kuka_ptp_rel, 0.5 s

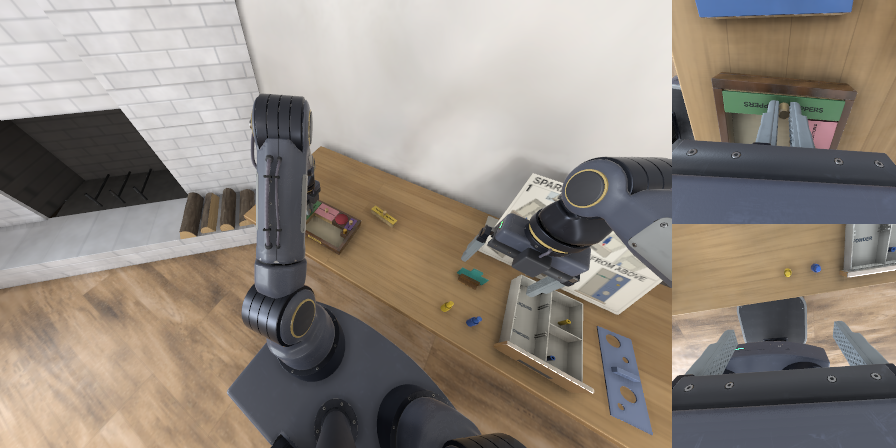R joints -38 9 -6 101 -16 81 36, 356 -104 334, 0 0 -100, 0 -100 0, 110. L joints 11 39 -33 96 6 38 53, 413 458 49, 0 0 -100, 100 7 0, 11. Torso joints 444. Camera 31 44 737, 46 34 -82, 59 -80 0

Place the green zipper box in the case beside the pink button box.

L: PTP_REL {A1 0.07, A2 0.06, A3 0.03, A4 0.00, A5 0.04, A6 -0.03, A7 -0.03}
L: GRIP(29.4)
